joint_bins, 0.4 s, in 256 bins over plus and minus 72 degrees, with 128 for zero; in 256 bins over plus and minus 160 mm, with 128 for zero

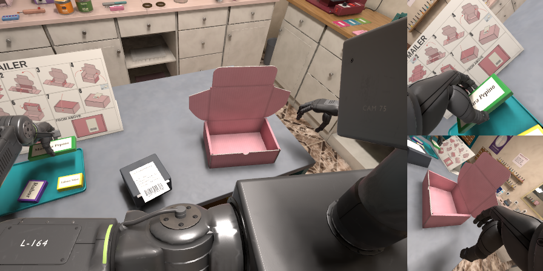R joints 57 79 -59 125 83 -45 2, 463 -229 154, 13 12 -98, 72 67 17, 58, tips 13 4 105, 17 74 105, 4 74 105, -11 75 103, -23 76 92. L joints 57 91 -68 85 86 -41 9, 477 585 103, 1 0 -100, -98 -22 -1, 50, tips 13 -8 105, 18 -70 105, 3 -71 105, -11 -70 102, -23 -66 92. Torso joints 737. Base. Camera -29 213 685, 65 -12 -75, -13 -99 5

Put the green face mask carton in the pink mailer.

128 128 128 128 128 128 128 182 128 128 128 128 128 128 128 128 128 128 128 128 128 128 128 126 131 128 152 148 137 99 112 128 128 128 128 128 128 128 128 128 128 128 128 128 128 128 128 128 128 128
